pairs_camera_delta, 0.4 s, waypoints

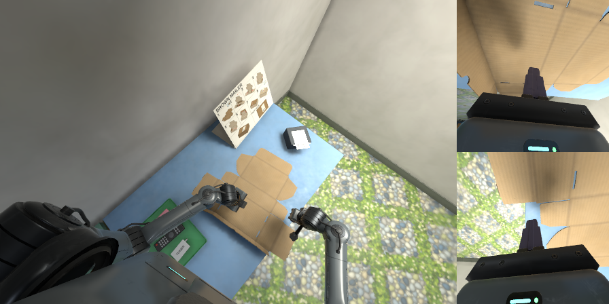R 316 325 840, 0 37 93, -87 -47 18, 0. L 69 252 858, 35 40 85, 54 -82 17, 0. Base. Camera 1775, 0 -36 -93

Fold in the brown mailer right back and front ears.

R: position x=-1 y=+18 z=+52 rotation rx=+0.2 ry=+0.4 rz=-0.2 grip=+1 | L: position x=+17 y=+28 z=+52 rotation rx=-13.5 ry=+6.2 rz=-1.0 grip=+1 | base forward=+0 left=+0 turn_left=+0.0
